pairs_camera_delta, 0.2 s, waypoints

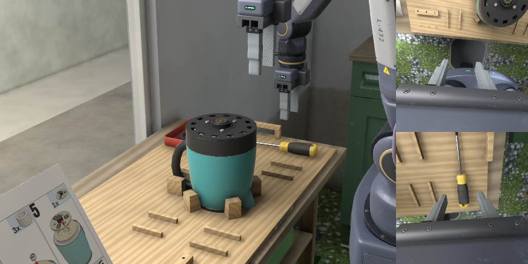R 236 -54 1522, 2 93 37, 50 -33 80, 56. L 112 -120 1031, 2 92 38, 48 -34 81, 50. Base. Camera 652, -2 -93 -38

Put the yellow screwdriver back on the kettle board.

R: position x=-1 y=-43 z=-18 | L: position x=+0 y=+0 z=+0 rotation rx=+0.1 ry=+0.0 rz=+0.0 | base forward=+0 left=+0 turn_left=+0.0
